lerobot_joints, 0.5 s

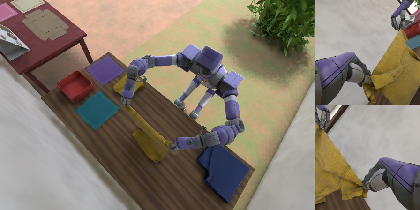R joints 122 45 -49 77 76 -58 -6, 724 -220 266, 49 16 -86, 73 47 51, 0, tips 14 42 125, 22 52 126, 1 51 125, -12 47 121. L joints 127 41 -57 71 92 -54 -23, 726 170 265, 47 -24 -85, -58 64 -50, 0, tips 14 -43 125, 23 -54 127, 4 -53 126, -13 -47 122. Torso joints 254. Base. Camera 968 188 1196, -37 -26 -89, -67 74 6
{"right_j1.pos": 121.8, "right_j2.pos": 44.6, "right_j3.pos": -48.7, "right_j4.pos": 77.3, "right_j5.pos": 75.5, "right_j6.pos": -58.0, "right_j7.pos": -6.4, "right_grip.pos": 0, "right_thumb_x.pos": 13.6, "right_thumb_y.pos": 41.7, "right_thumb_z.pos": 125.1, "right_index_x.pos": 21.9, "right_index_y.pos": 52.5, "right_index_z.pos": 125.9, "right_middle_x.pos": 1.3, "right_middle_y.pos": 50.9, "right_middle_z.pos": 125.4, "right_ring_x.pos": -12.1, "right_ring_y.pos": 46.7, "right_ring_z.pos": 121.3, "left_j1.pos": 126.7, "left_j2.pos": 41.2, "left_j3.pos": -56.8, "left_j4.pos": 70.9, "left_j5.pos": 91.9, "left_j6.pos": -54.3, "left_j7.pos": -22.5, "left_grip.pos": 0, "left_thumb_x.pos": 13.9, "left_thumb_y.pos": -42.7, "left_thumb_z.pos": 125.5, "left_index_x.pos": 22.8, "left_index_y.pos": -54.1, "left_index_z.pos": 126.7, "left_middle_x.pos": 4.4, "left_middle_y.pos": -52.7, "left_middle_z.pos": 126.2, "left_ring_x.pos": -12.8, "left_ring_y.pos": -46.8, "left_ring_z.pos": 121.8, "t1.pos": 253.6, "forward.pos": 0.0, "left.pos": 0.0, "turn_left.pos": 0.0}

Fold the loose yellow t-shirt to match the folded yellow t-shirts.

{"right_j1.pos": 127.7, "right_j2.pos": 34.4, "right_j3.pos": -45.9, "right_j4.pos": 59.3, "right_j5.pos": 74.0, "right_j6.pos": -49.5, "right_j7.pos": -14.3, "right_grip.pos": 0, "right_thumb_x.pos": 19.2, "right_thumb_y.pos": 78.0, "right_thumb_z.pos": 106.1, "right_index_x.pos": 19.2, "right_index_y.pos": 32.2, "right_index_z.pos": 115.4, "right_middle_x.pos": 4.6, "right_middle_y.pos": 40.0, "right_middle_z.pos": 119.6, "right_ring_x.pos": -12.1, "right_ring_y.pos": 46.8, "right_ring_z.pos": 121.4, "left_j1.pos": 132.0, "left_j2.pos": 32.5, "left_j3.pos": -55.4, "left_j4.pos": 55.9, "left_j5.pos": 85.5, "left_j6.pos": -45.8, "left_j7.pos": -20.1, "left_grip.pos": 0, "left_thumb_x.pos": 20.0, "left_thumb_y.pos": -82.4, "left_thumb_z.pos": 106.0, "left_index_x.pos": 19.0, "left_index_y.pos": -31.2, "left_index_z.pos": 116.2, "left_middle_x.pos": 4.9, "left_middle_y.pos": -40.8, "left_middle_z.pos": 120.1, "left_ring_x.pos": -12.8, "left_ring_y.pos": -46.7, "left_ring_z.pos": 121.7, "t1.pos": 253.6, "forward.pos": 0.1, "left.pos": 0.0, "turn_left.pos": 0.0}
